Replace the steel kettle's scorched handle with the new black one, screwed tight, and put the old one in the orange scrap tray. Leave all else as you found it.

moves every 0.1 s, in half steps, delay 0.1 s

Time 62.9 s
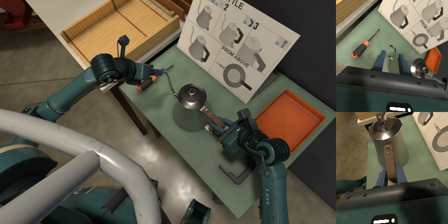C567 R522669312448561559575500566022e549662210 L477649353549578540586466461031e382640309

L593456418440442523500e665436577
L596472415447442527500e652420558
L598490412454442530500e644418535
L595518417463446527500e625430513
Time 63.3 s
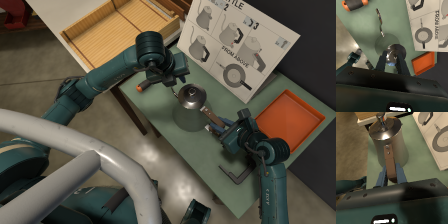C567 R523669312448561559575500566022e549662210 L497641335520597516596478514027e418629324

L590544422471450526500e606442497
L570554442480464519500e574460490
L543554465490482509500e538474495
L521540485e509484502
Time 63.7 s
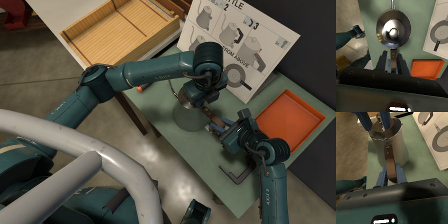C567 R523669312448561559575500566022e549662210 L514650320499600501589500545027e441617325

L509522496e499490504
Le497496503
hold
hold
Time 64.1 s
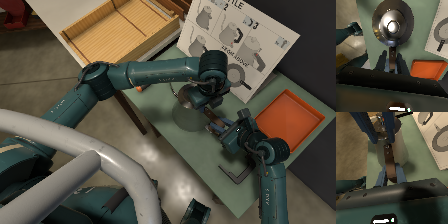C567 R523669312448561559575500566022e549662210 L516654319500600500589500546027e442614325

L500502500
hold
hold
L502506501500500500491
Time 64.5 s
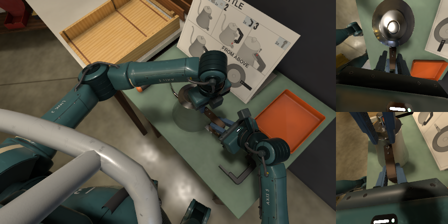C567 R523669312448561559575500566022e549662210 L516655319500600500589500546027e442614325

L502514501500498500490
L502522501
L502522501
L502518500
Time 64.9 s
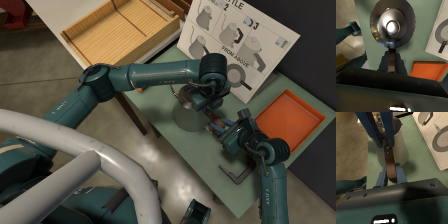C567 R523669312448561559575500566022e549662210 L517658320500600500589500547017e442616324

L500514500
hold
hold
hold
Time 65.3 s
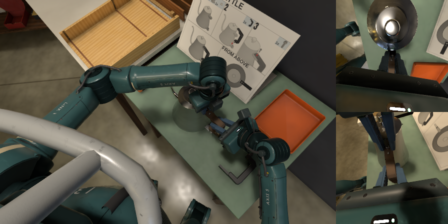C567 R523669312448561559575500566022e549662210 L517660320500600500589500546017e442617324

L500500500500500500483
hold
hold
hold
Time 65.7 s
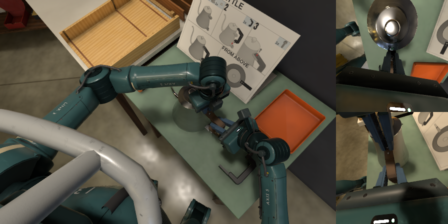C567 R523669312448561559575500566022e549662210 L517660320500600500589500546008e442617324

hold
L500498500
L500494500
hold
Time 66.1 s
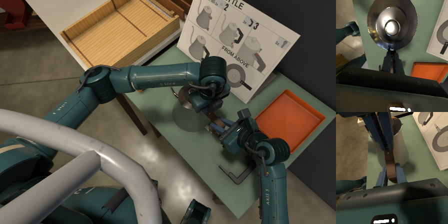C567 R523669312448561559575500566022e549662210 L517660320500600500589500546008e442616324

hold
L500498500
hold
hold
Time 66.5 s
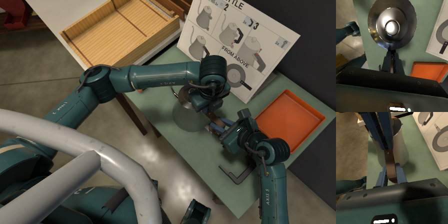C567 R523669312448561559575500566022e549662210 L517659320500600500589500546008e442616324

hold
L500494500
L498486500
L498476500
